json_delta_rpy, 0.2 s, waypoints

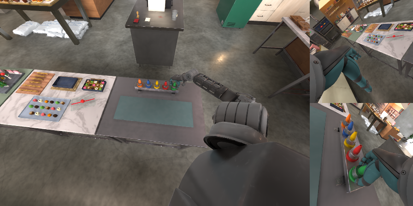R 332 -640 81, -1 -1 -100, 97 -23 -1, 48, tips 15 15 124, 24 78 125, 6 78 125, -10 40 65. L 553 292 437, 0 0 -100, -100 0 0, 96, tips 15 12 123, 21 -106 124, 4 -106 125, -13 -107 122. Base. Head -60 62. Camera 192 -56 819, 24 -41 -88, -86 -50 0

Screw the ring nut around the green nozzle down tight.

{"right": {"position": {"x": 0.1, "y": 0.2, "z": 0.0}, "rotation": {"roll": 0.6, "pitch": -0.3, "yaw": 20.0}, "thumb": {"thumb_x": 0.2, "thumb_y": 0.3, "thumb_z": 0.0}, "index": {"index_x": -0.1, "index_y": 0.0, "index_z": 0.0}, "middle": {"middle_x": 0.0, "middle_y": 0.1, "middle_z": 0.0}, "ring": {"ring_x": 0.4, "ring_y": 0.5, "ring_z": 0.0}}, "left": {"position": {"x": 0.1, "y": 0.2, "z": 0.2}, "rotation": {"roll": 0.1, "pitch": 0.0, "yaw": 0.0}}, "base": {"forward": 0.0, "left": -0.1, "turn_left": 0.0}, "head": {"pan": 0.1, "tilt": 0.0}}
